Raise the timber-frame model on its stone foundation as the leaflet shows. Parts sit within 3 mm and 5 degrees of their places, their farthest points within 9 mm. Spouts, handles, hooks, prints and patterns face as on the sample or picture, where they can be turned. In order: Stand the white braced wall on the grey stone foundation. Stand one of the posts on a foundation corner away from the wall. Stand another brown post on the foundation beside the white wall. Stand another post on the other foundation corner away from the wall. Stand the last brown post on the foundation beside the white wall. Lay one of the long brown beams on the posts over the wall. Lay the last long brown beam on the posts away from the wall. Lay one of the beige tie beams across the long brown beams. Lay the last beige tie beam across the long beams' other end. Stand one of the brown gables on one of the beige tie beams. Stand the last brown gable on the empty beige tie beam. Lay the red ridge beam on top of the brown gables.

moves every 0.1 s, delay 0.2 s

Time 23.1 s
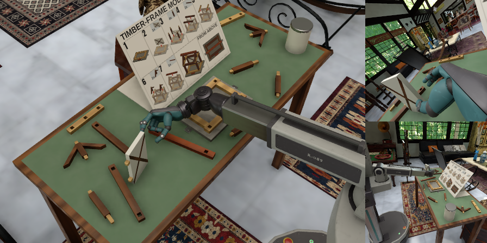C551 R480770453458531415410500544043t515519622i523577623m506577623r491531578l481532571e545753469

R494504489t500505500i500492500m500494500
R491505483500499500500t500509500i500489500m500491500
R491506481t500511500i500489500m500489500
R492506483t500511500m500489500
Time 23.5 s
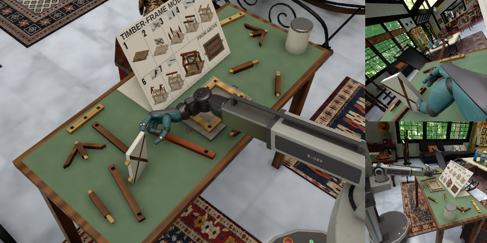C551 R478771450458531415410499544036t515521622i523571623m506573623r491531578l481532571e543754466

R493506486499500500500t500510500i500493499m500494500
R495504490t500504500i500495499m500494500
R497502494t500504500
Rt502516493i499492498m500491496r500500498l501500498
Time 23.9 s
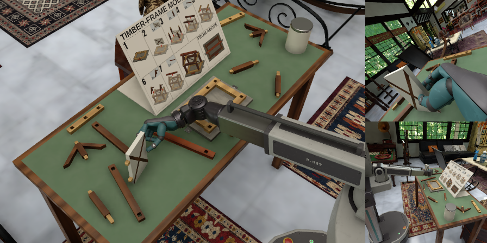C551 R475774443459531414410500543013t515534622i524561623m506562623r491531578l481532571e541757461

Rt504532483i497485495m499485492r500499496l502499496
Rt506537477i497481493m499481489
R499500501t504532482i497482494m499483491r500499496l502499496
Rt504531483r500499496l502499496
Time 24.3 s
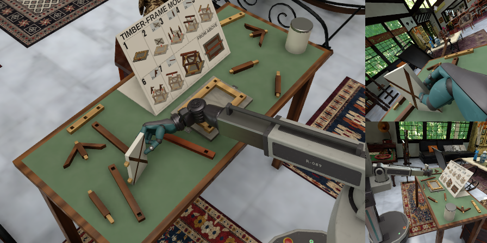C551 R474774442459530414410500543008t515536621i523559622m506559623r492531576l482532568e541757460

Rt503527486i496484495m500485493r500499496
Rt503522490i497490497m495489495r500499496l501499496
Rt503516494i498495499m496492497r500499496l501500496
Rt504512495i499497499m500494497r500499496
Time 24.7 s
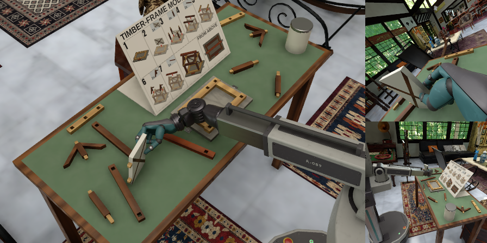C551 R474774442459530414410500543008t514535622i524557622m508559623r492530572l483530563e540757460

Rt504509497i500499500m500495498r500499496l501500497
Rt503506498i500499500m500496499r500499496l500501498
Rt503509497i499497499m499494498r500500497
Rt503514495i499494499m499491497r500500497
Rt504517494i498492498m499490496
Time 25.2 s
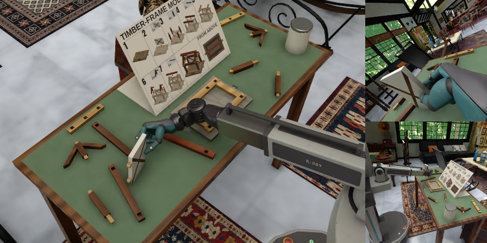C551 R474774442459530414410500543010t515535622i524559622m506560623r492528566l483531558e540757460

Rt505523490i498489497m499487494r500501498
R500501500500500500500t505524489m499486493r500501498l501500500
Rt505521490i499491497m499488494r500501497
R500500501t504518492i499493498m499490495
R500495501t504517493i499494498m499491496
R501490502501500500500t504515494i499495498r499500498
R503483506504500499500m500492497
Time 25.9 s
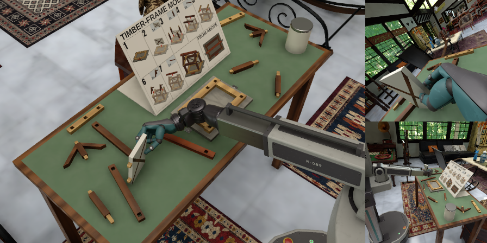C551 R474773442459531414410499543009t515535622i524558622m506559622r493529564l483531557e540756460

R507479511506501498500t503516494
R511476517510502497500t503519492i498490497m500492496
R515476523513502497500t503523490i498488496m499489495
R517478527516502495500t503527487i497486495m499487494
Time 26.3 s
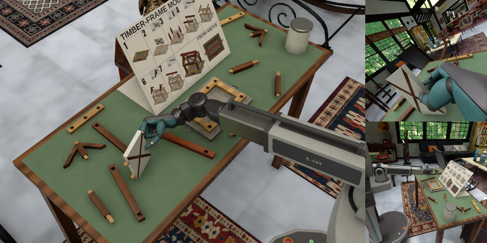C551 R476767445459537417410498544009t516535622i524559622m506559622r492529564l483531557e543746462

R518481529517503494500t504529486i497485495m499487494
R519483529518503494500t504532483i497483494m500485492
R519485529518503493500t505533482
R519487529517504493500t504531484
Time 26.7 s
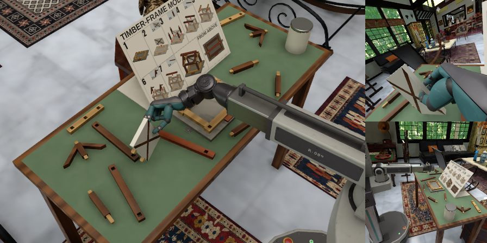C551 R485758458460561432412494547008t516536621i523559622m506558622r492529564l483531557e550731465

R519488530517504492500t502527487i497486495m497487494
R519489529517504492500t501522490i498489497m497490496
R518490529517504491500t501517493i498492498m498493497
R518492529517505491500t501516494i499492498
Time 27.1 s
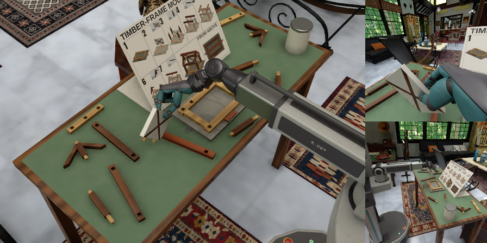C551 R492754469464578449413492549008t516535622i523559622m507558622r492529564l483531557e555720467

R518494530516505490500t501513495i499493498m499494497
R519495529516505490500t501511496i499495499m499495498
R518496530516504489500m499496498
R518498530515505489500t501512495
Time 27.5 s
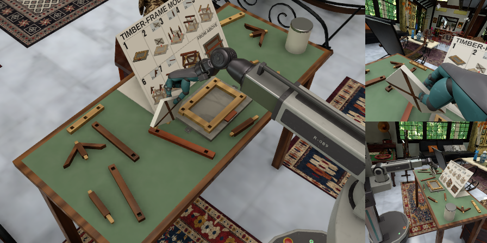C551 R501751484474593474416491554009t516534622i523559622m506559622r492529564l483531557e558712468

R518500530515505488500t501516494i499493498m500494497
R519501530515505488500t501518493i499492498m500492497
R518502531515505487500t502522491i499489497m500490496
R518505531514505487500t502523489i498488496m499489495
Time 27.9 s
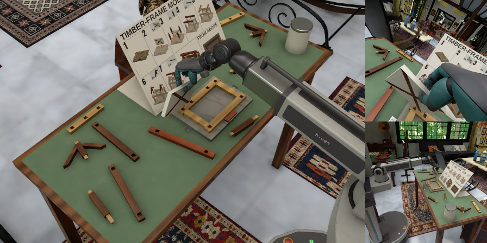C551 R509751495486599494418492557009t516535622i523559622m506559622r492529564l483531557e559708469

R518507530513505486500t502522490i498489497
R517510528512504486500t502519492i498491498m499491496
R514513526511504487500
R511515520509503490500
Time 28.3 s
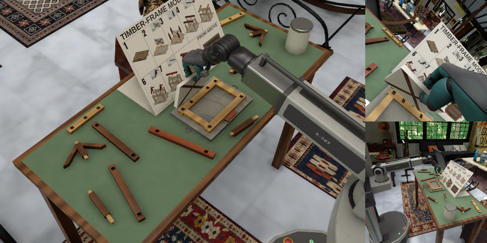C551 R519753510508599515422496562009t515535622i523559622m506559623r492529564l483531557e557708471

R508515514506502493500t502517493i499492498
R504512508503501496500t501516494m500492497
R501508504i499493498m500493497
R500504501501500499500t501515494
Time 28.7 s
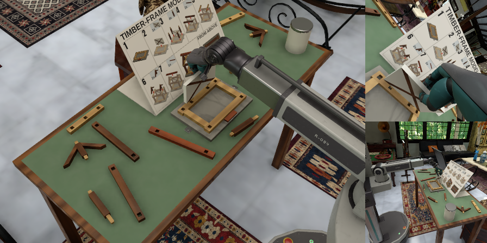C551 R523758516518596523424499565009t515535622i523559622m506559623r492529564l483531557e555713472

Rt501514495i499494499
Rt501513495m499494497
Rt501512496i499495499
hold
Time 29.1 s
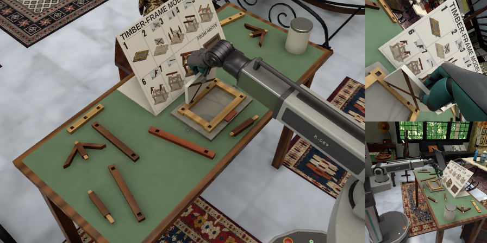C551 R523760517519595524424499565009t515535622i524558622m507559623r492529564l483531557e555714472

Rt501513495
Rt501515494i499494498
Rt501516494m499493497
Rt502517493i499492498m499492497
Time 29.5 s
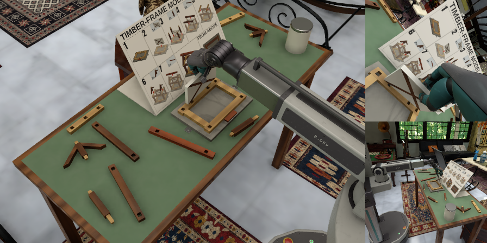C551 R523760517519595524424499565009t515534622i523559622m506559622r492529564l483531557e555714472

R500501501498501501500t503523490i498488497m499488495l500500501
R500501501496502503500t504532483i497483494m499483492
R499501501496502504500t504530484i497484494m500485492
R499501501497501503500t503526488i498487496m501488494l501500500
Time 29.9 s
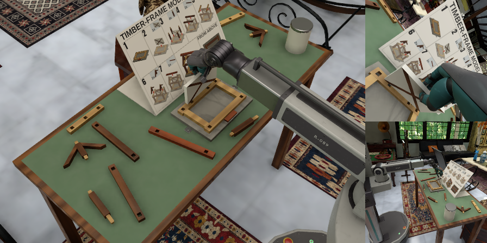C551 R523760517518596522424499565008t515535622i523558622m505559623r492529564l483531557e555714473

Rt502523489i498488496m502490495
Rt502522490
Rt501519492i498490497m499491496
R500500500t500516494i499492498m499492497
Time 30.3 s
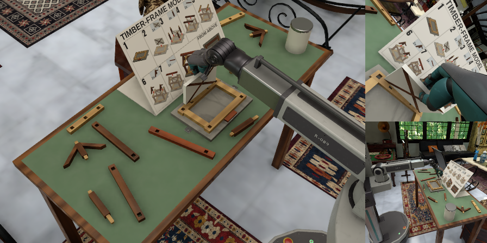C551 R523761517515597519425499566008t516535622i523559622m507559623r492529564l483531556e556714474

Rt501517493i499491497m499492496
hold
Rt500513495i499493498m499493497
R500500500500499500500t501516494i499492498m499492497r500500499l501500501
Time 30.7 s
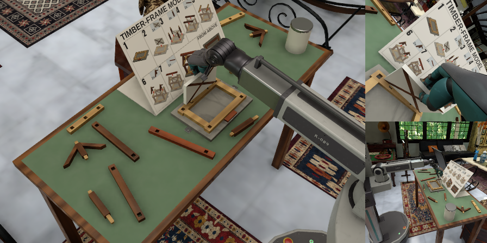C551 R523761517515597519425499566009t515535622i524559622m506559623r492529564l483531556e556714474

R500500500500498500500t502525488i498487496m499487494
R500501500500497501500t503529485i497484494m499485492
Rt502527487i497485495m500486493
R500502500500499500500t502523490i498488496m500488494
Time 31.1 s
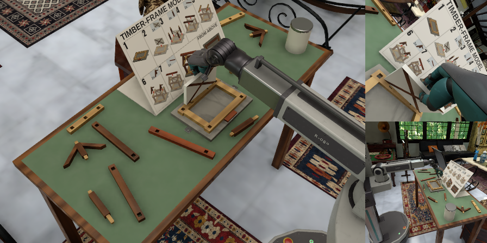C551 R523761517515597519424499565008t515535622i524559622m505559623r492529564l483531556e557714474

R500503500t503526488i498486495m501487494
R499504500t502525489i498487496
R499504500t502524490i497488497m499488495
R499504500t502523490
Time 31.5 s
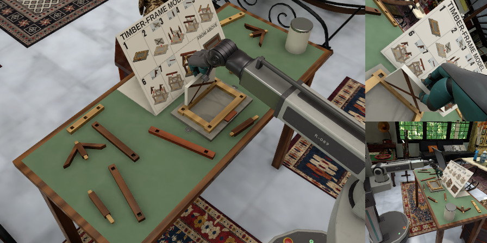C551 R523762517514597519423498564008t515535622i525558622m507559623r492529564l483531557e557715474

Rt502518493i498492497m499491496
Rt502513496i499495499m500494498
Rt502511497i500496499m500495498
Rt501509497i500497499m500496498
Rt501508498i500498500m500497499
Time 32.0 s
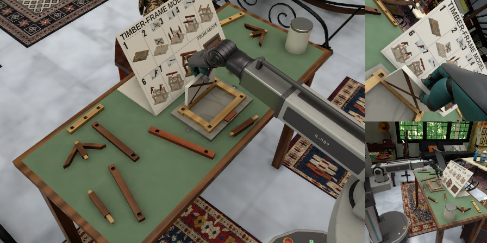C551 R523762517514597519423498564009t514534622i524558622m506559623r492529564l483531557e557715474

Rt501507498r500501500l501500502
R499500500t502508498r499501501l501500503
R499497501t502509497i499496499m500495498r499501500
R499496501t502510497l501500501
R500495501t501509497r500500498
R500496500m499496498
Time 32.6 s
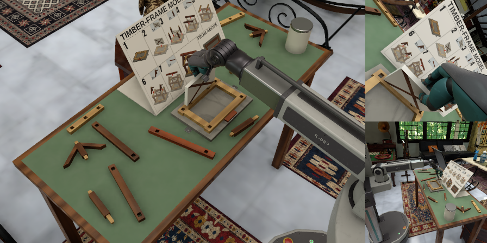C551 R523761517514597519423498564010t515534622i524559622m507559623r492530566l483531558e557715474

hold
hold
Rt502511496m500495498
Rt502512496i499495499m500494498
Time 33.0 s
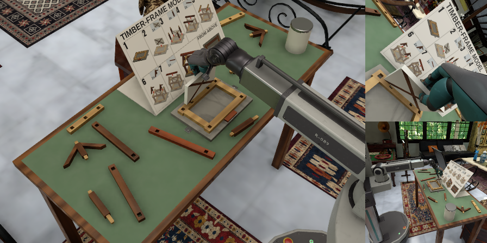C551 R523760517514597519423498564010t515534622i524559622m506559623r492529565l483531558e557714474

Rt502513496r500500498l501500500
hold
R499500500500501499500t502512496
R499501501t502510497
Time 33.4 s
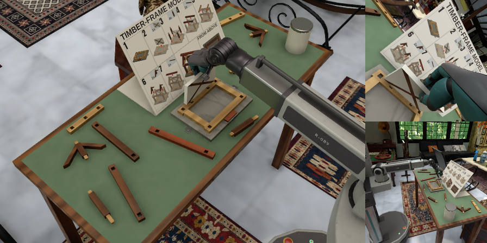C551 R523760517514597519423498564009t515534622i524559622m507559623r492529565l483530557e557714474

R499501501500502498500t501509497i499496499m499495498
R499501501t501508497i500497499m499496498r499500499
Rt501507498m499497499r499500500l500500502
R499500500m500497499r499500501l500501503
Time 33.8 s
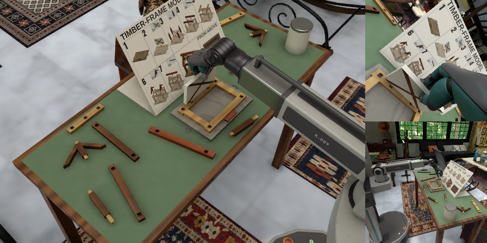C551 R523761517517597519425500566010t515534622i524559622m506559623r492529565l483530557e556714474

Rl501501504
Ri499498500r500500501
Rt501506498m500497499r500500501l501500503
Rt501505499r500500502l501500504
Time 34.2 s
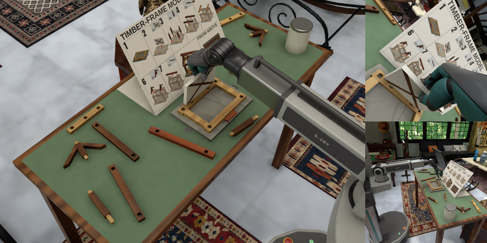C551 R523761517517597519425500566010t515534623i524559622m506559623r492529567l483531560e556714474

Rt501505498r500500502
R499500500500500499500t501508497
R499501500500500498500t501507498
R499502500t501509497i500497499m500496498r500500498l501500500
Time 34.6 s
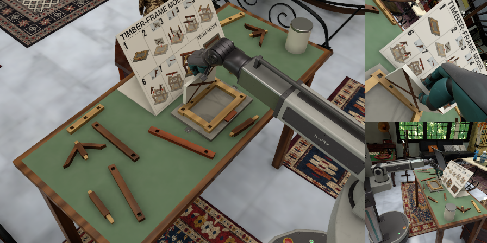C551 R523761517517597519425500566011t515534622i524559622m506559623r492530570l483531562e555714474

R500503501t501512496i499495499m499495498r500500496l501500498
R500504501r500499496l501500497
R500504500t501516494i499492498m499492497r500499496
Rt503521491i498490497m500490495r499500496l500500498
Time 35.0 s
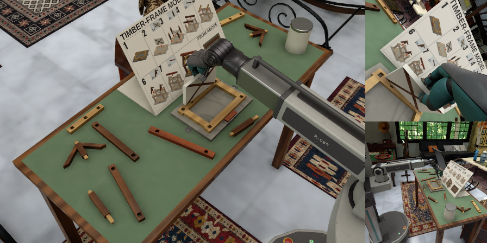C551 R523762517518596519425501566010t515534622i524559622m506559623r492529568l483531561e555715475

R499503500t503518493i499492498m500491496
Rt503515494i499493498m500493497r499500497l500501498
Rt502514495i499494498m499494497r500500497
Rt502513496i499495499
Rt502512496i499496499m500495498l501500500
R499502500
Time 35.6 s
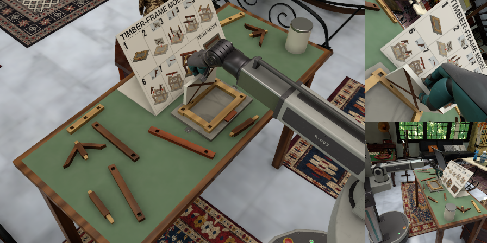C551 R523762517518596519425501566009t515534622i523558622m506558623r492529564l482531557e555715474

R499499500
R499497500
R499496500
R499495500
hold
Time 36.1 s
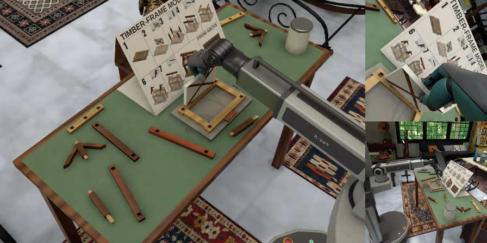C551 R523761517518596519425501566010t515534622i523559622m507559623r492529564l482531557e555714474

hold
hold
R500500501t502511496i500496499m499495498
R500500501500499499500
R500500501501499499500
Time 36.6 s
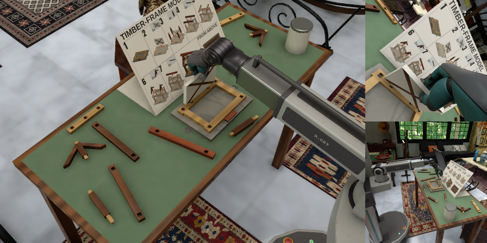C551 R523761517518596519424501565010t515534622i524559622m506559623r492529564l482531557e555714474

Rt501510497
Ri499497499m500496498
Rt501509497l501500501
Rl501500502
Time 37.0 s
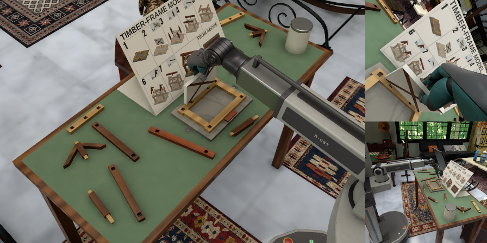C551 R523761517519596520424501565010t515534622i524559622m506559623r492529564l482531557e555714474

Rr499500500
Rt502512496i499496499m500495498
Rt502513496i499495499r500500499l501500501
Rm499494498l501500500
R499500500499499500500
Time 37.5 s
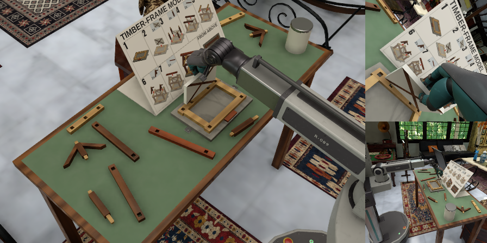C551 R523761517519596520424501565010t516534622i524559622m506559623r492529565l482531558e555714474

R499501500t501512496
R499501500499499500500t501511496m500495498
R500501500499499500500t501509497i500496499m500496498
R500502501i500497499l501500501
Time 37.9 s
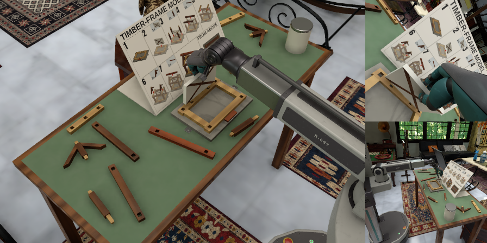C551 R522761517519596519423502564009t515534622i524559622m506559623r492529564l483531557e555714475

R500503501t501508497m500497498r499500500l501500502
R499504500t501507498i499498500r499500501l501500503
R499504500m500497499r499500502l501500504
Rt501509497i499497500m500496499
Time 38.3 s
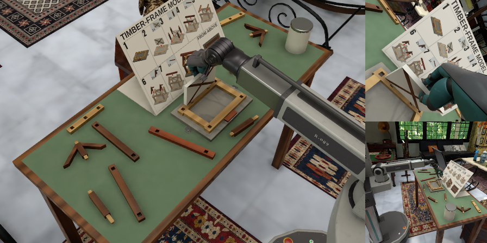C551 R523762517518597519423502564010t515534622i524559622m506559623r492529565l483531558e555715475

Rt501513496i499495499m500494498r500500499l501500501
R500500500t501514495i499494498r500500497l501500499
Rt501513495l501500498
Rt501511496i499495499r500500497
Rt501514494i499493498m499492496
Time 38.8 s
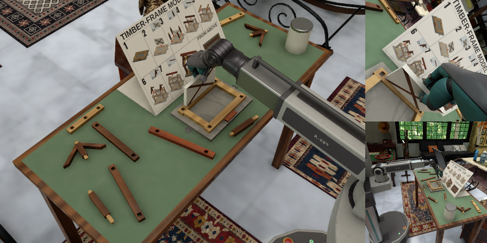C551 R523763517518597519423502564009t515535622i524559622m507559623r492529566l483530559e555715475

Rt502522491i498489497m499488495
R499502500t503524489i498487496m499487494
R500505500
R500507500t503521491i498489497m499489495r499500498
R500508501t502518493i499492498m499491496l501501500
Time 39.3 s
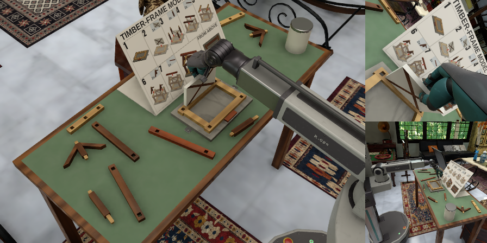C551 R522764517518597519423502564008t515535622i524559622m507558623r492529565l483530558e555716475

R499507501t501515494i499493498m499492496
R500507500t501512496i499495499m499494498
R500507500500500500500t501510496i499497499m500496498
Rt501509497i500498499m500497499
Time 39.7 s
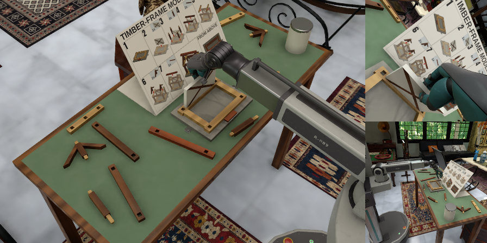C551 R523765517518596519423502564009t515534622i524558622m506558623r492529564l483531557e555718475

Rt502510497i500497499m500496498
Rt503515495i499494498m499493497
Rt503519493i498491498m499491496
Rt504524490i498489497m499488495
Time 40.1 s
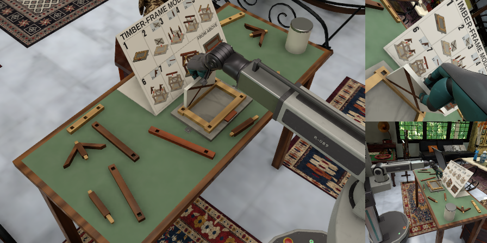C551 R523766517518596519423502564009t515535622i524559622m506559623r492529564l483531557e555718475

Rt504522491m500489495r500500499l500500501
R500503501t501507498i500497499m500496499r500500499
R500502501t500499500i500501500m500501500r499500500l501500500
R499501500i500502500r499500500l501500500
R499500500t500499500m500501500r500500499
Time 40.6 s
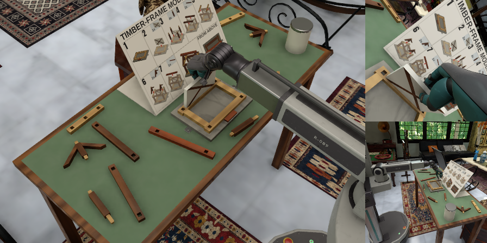C551 R523766517518596519423502564009t515534622i524559622m506559623r492529564l482531557e555718475

R500496501t500499500i500501500m500501500r500500499
R500491501t500497500i500503500m500503500
R500484500t500493500i500507501m500508500r500500503l500500504
R499479500t501494500i500508501l500500505
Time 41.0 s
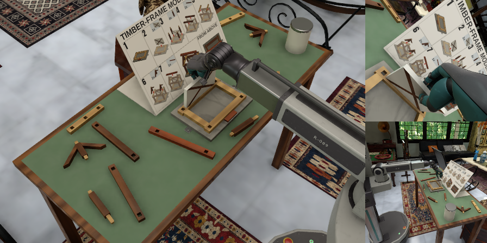C551 R523765517518596519423502564013t514532622i524561622m506560623r492529564l482531557e555717475

R499475500t501496500r500501509l500501510
R499475501i500502500l500501506
R500480501
R500487501r499501503l500501502
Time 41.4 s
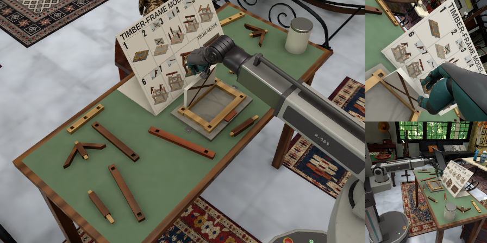C551 R523756516518596519423502564027t515526622i524569623m506568623r492529571l482531563e555708475

Rr499501503l500501502
Rl500500505
R499500500r500501503l500501504
hold
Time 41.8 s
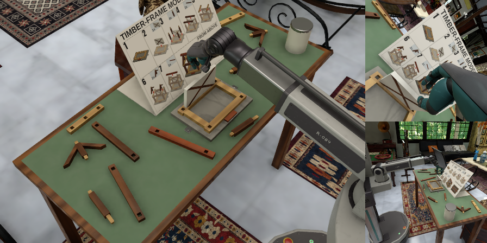C551 R523751517518597519423502564027t515526622i524568623m506568623r491530575l482532567e555706475

hold
Rl501500501
Ri500502500
Rt500492502i499511501m499493496
Rt500479502i497523499m499482487
Rt500470500i493529496m500474475
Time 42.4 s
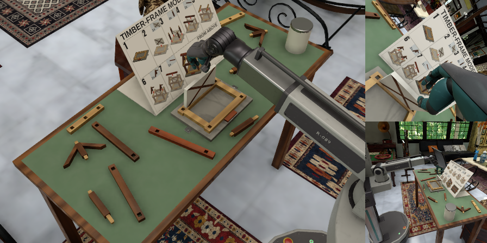C551 R522751516518596519423502564029t515525622i524571623m506567622r491531578l482532570e555705475

Rt500471498i493525495m500479475
Rm501486480
hold
Rm501496493
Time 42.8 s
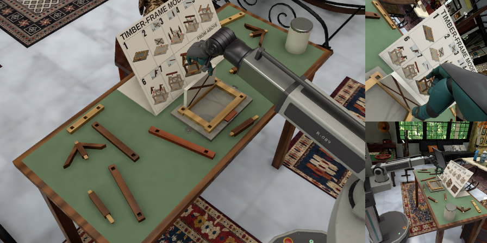C551 R522751516518596519423502564063t515493622i516602619m505540596r491531578l482532570e555705475

Rm500498494
R502500502499501501500t500504500i499497501
R505501503498504501500t500508500i499494502
R510501505497509502500t500511500i499491503
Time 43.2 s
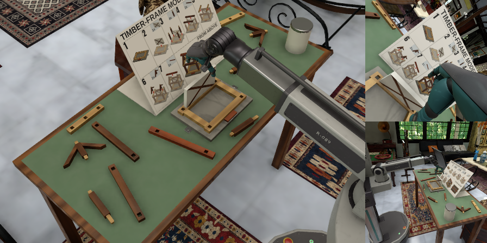C551 R523751517518597518423502564064t515491622i516603619m506536587r491531578l482532570e555705475

R514501507497513502500t500511500i500490503
R518501509496515503500t500511500i500489502
R520502510495517503500t500511500i500489502
R521503510495519504500t500510500i500489501
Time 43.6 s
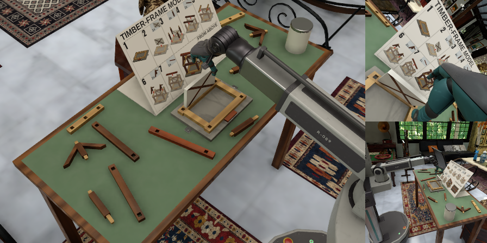C551 R527751518517598512432502574048t515502622i515593621m506536587r491531578l482532570e558705477

R521504510495519504500t500507500i500491501
R521504511496519503500t500506500i500493500
R520504510496519503500t500504500i500494500
R521505510496519503500t500505500i500497500
